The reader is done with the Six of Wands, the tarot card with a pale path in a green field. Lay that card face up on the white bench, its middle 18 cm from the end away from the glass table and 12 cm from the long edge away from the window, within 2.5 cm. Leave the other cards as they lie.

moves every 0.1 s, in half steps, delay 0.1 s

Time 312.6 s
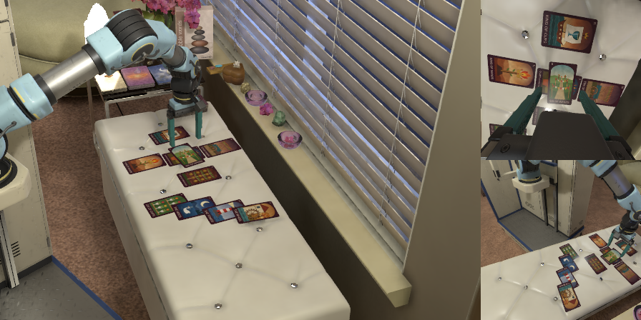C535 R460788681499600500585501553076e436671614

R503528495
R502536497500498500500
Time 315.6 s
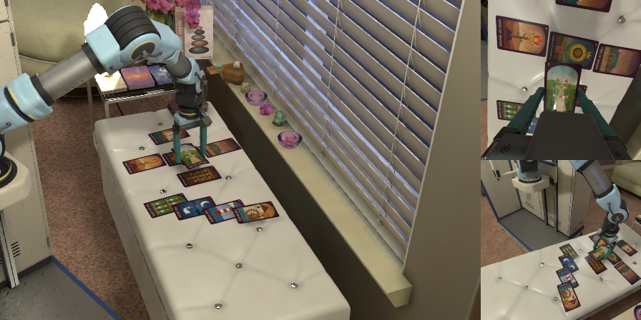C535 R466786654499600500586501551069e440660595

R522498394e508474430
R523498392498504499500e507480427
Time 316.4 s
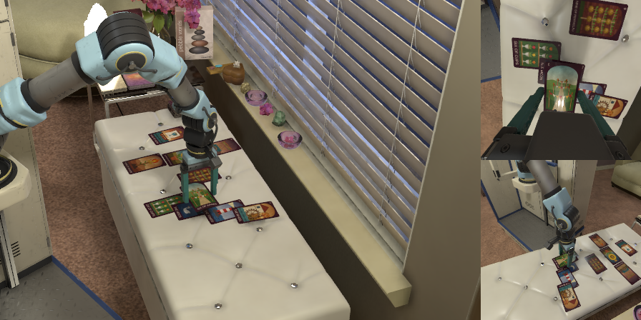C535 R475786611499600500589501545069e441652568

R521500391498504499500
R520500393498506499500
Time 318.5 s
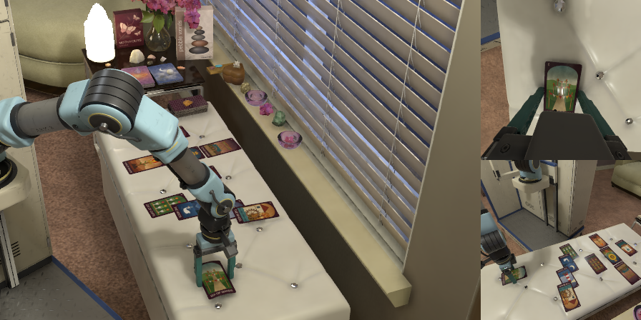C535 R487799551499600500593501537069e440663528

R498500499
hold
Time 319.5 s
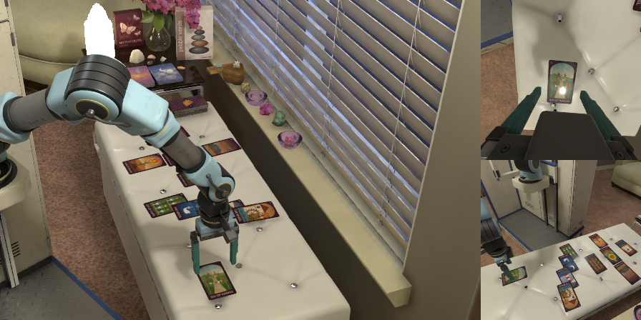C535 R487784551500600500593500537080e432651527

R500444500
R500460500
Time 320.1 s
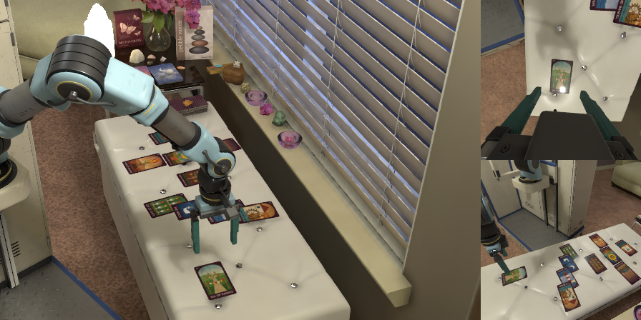C535 R487772551500600500593500537080e427645526

hold
hold
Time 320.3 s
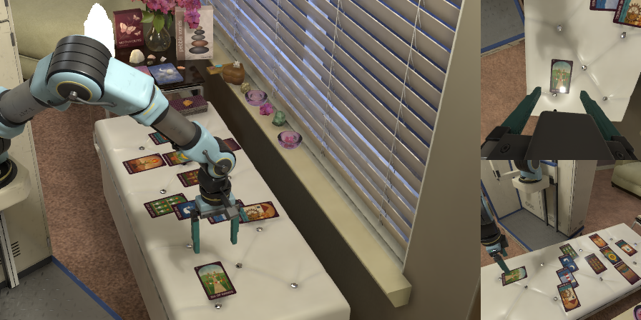C535 R487772551500600500593500537080e427645526

hold
hold
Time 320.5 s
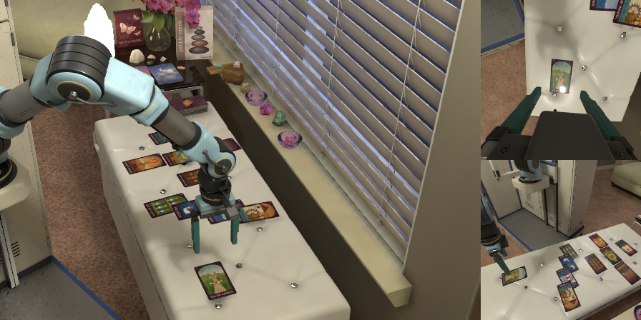C535 R487772551500600500593500537080e427645526

hold
hold
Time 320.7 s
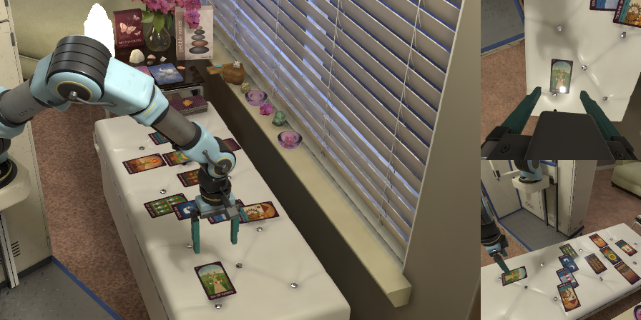C535 R487772551500600500593500537080e427645526

hold
hold
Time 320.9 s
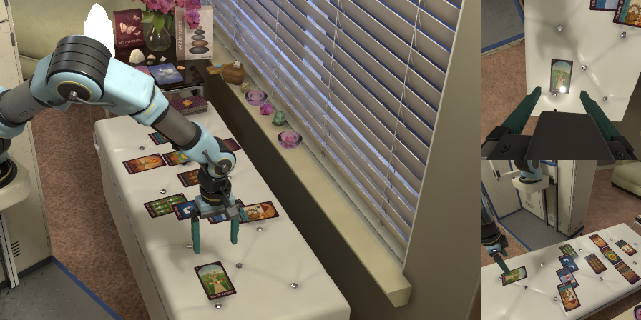C535 R487772551500600500593500537080e427645526

done
